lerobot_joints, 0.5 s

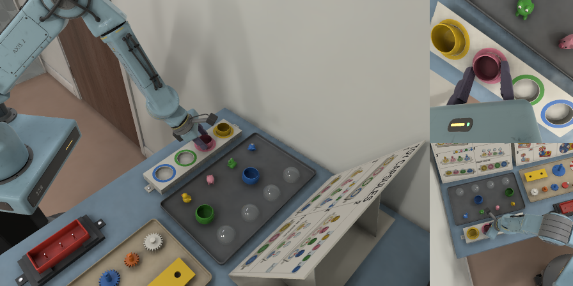R joints -32 46 -18 113 -27 -13 -132, 614 163 43, 54 8 -84, 15 -99 0, 48. Torso joints 513. Base. Camera 755 -503 742, -11 69 -71, 99 15 -1
{"j1.pos": -31.8, "j2.pos": 46.1, "j3.pos": -18.5, "j4.pos": 112.5, "j5.pos": -26.5, "j6.pos": -12.7, "j7.pos": -132.0, "grip.pos": 67, "t1.pos": 513.1, "forward.pos": 0.0, "left.pos": 0.0, "turn_left.pos": 0.0}

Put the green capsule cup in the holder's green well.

{"j1.pos": -31.5, "j2.pos": 46.0, "j3.pos": -18.4, "j4.pos": 112.6, "j5.pos": -26.8, "j6.pos": -12.8, "j7.pos": -131.9, "grip.pos": 87, "t1.pos": 513.1, "forward.pos": 0.0, "left.pos": -0.1, "turn_left.pos": 0.0}
